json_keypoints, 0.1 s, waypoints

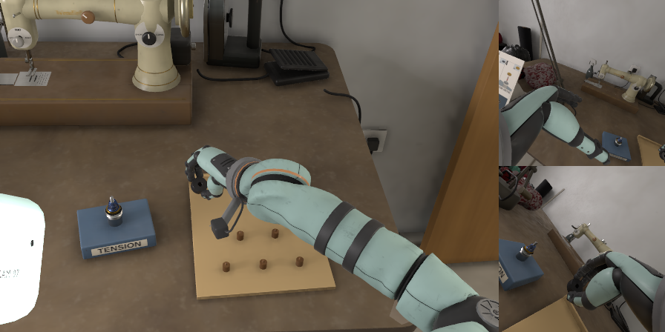R 641 -231 886, 43 22 -88, 77 42 48, 19, tips 13 23 104, 20 55 105, 5 54 105. L 478 80 1089, 48 -67 -57, -77 -64 10, 81, tips 13 10 103, 18 -89 104, 3 -89 105. Base. Camera -40 -180 1511, 75 -14 -65, -15 -99 4
{"right": {"points": [589.2, -257.8, 990.8, 625.7, -239.4, 876.3, 655.6, -223.2, 895.0], "thumb": [13.4, 22.6, 104.2], "index": [20.0, 54.6, 105.0], "middle": [4.8, 53.5, 105.0]}, "left": {"points": [420.8, 160.1, 1157.8, 439.8, 48.2, 1094.3, 516.8, 112.1, 1084.3], "thumb": [12.7, 10.3, 103.3], "index": [17.8, -89.0, 104.3], "middle": [3.4, -89.5, 105.3]}, "base": [0.0, 0.0, 0.000]}

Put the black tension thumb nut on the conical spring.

{"right": {"points": [610.5, -216.1, 995.5, 637.2, -197.3, 879.4, 655.0, -184.0, 888.1], "thumb": [13.9, 28.3, 103.1], "index": [19.6, 52.0, 104.3], "middle": [5.6, 50.6, 103.6]}, "left": {"points": [420.2, 160.7, 1157.9, 439.2, 48.6, 1094.6, 516.3, 112.5, 1084.5]}, "base": [-0.2, -0.2, 0.000]}
